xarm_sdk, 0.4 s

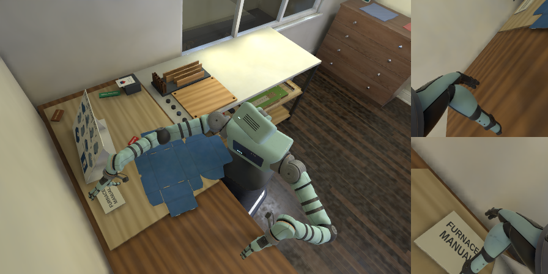R 743 -430 880, -1 0 -100, 97 -26 -1, 81, tips 12 -30 90, 18 109 91, 3 109 92. L 525 273 931, 8 -3 -100, -94 34 -9, 81, tips 13 10 103, 18 -89 104, 3 -89 105. Base. Camera 914 203 2050, -52 -32 -79, -62 78 9
right.set_servo_cartesian([743.4, -430.1, 879.9, -179.5, 0.0, 75.2])
right.set_gripper_position(850)
right.move_thumb(12.3, -30.2, 90.4)
right.move_index(17.9, 108.7, 91.2)
right.move_middle(3.3, 109.1, 92.0)
left.set_servo_cartesian([524.5, 272.7, 931.3, -174.9, -0.1, -110.0])
left.set_gripper_position(850)
left.move_thumb(12.7, 10.3, 103.3)
left.move_index(17.8, -89.0, 104.3)
left.move_middle(3.5, -89.5, 105.3)
base.move(0.0, 0.0, 0.0)

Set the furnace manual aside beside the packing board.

right.set_servo_cartesian([744.7, -430.4, 878.8, -179.4, 0.0, 75.2])
right.move_thumb(12.2, -30.3, 90.4)
right.move_middle(3.3, 108.6, 91.7)
left.set_servo_cartesian([525.9, 273.2, 930.9, -174.9, -0.1, -109.9])
